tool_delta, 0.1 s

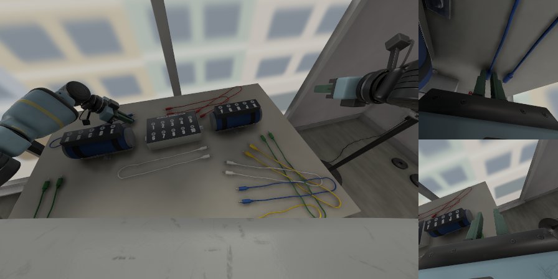R 353 256 378, -6 58 81, 100 0 8, 25. L -383 484 467, 44 87 24, -48 0 88, 12. Base. Head 0 54. Camera 1302, 0 81 59, 100 0 0

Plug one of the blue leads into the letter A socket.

R500500500 L486500467500513500489 B500500500
